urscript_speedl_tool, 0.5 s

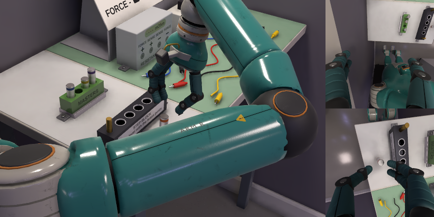R 31 507 721, -22 97 -5, -76 -14 64, 33, tips 0 -26 145, 12 24 146, -12 24 147. L -373 245 846, 0 100 0, 83 0 -55, 126, tips 0 75 145, 12 -74 147, -12 -74 147. Camera 612, 2 59 81, 100 -3 0

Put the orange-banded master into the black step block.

speedl(in_tool([0.010, 0.013, 0.007, 0.17, -0.33, -0.22]), a=5) # right
rq_move(188) # right
set_thumb([0.000, 0.000, 0.000]) # right
set_index([0.000, 0.000, 0.000]) # right
set_middle([0.000, 0.000, 0.000]) # right
speedl(in_tool([0.000, 0.000, 0.000, 0.00, 0.00, 0.00]), a=5) # left
rq_move(0) # left
set_thumb([0.000, 0.000, 0.000]) # left
set_index([0.000, 0.000, 0.000]) # left
set_middle([0.000, 0.000, 0.000]) # left
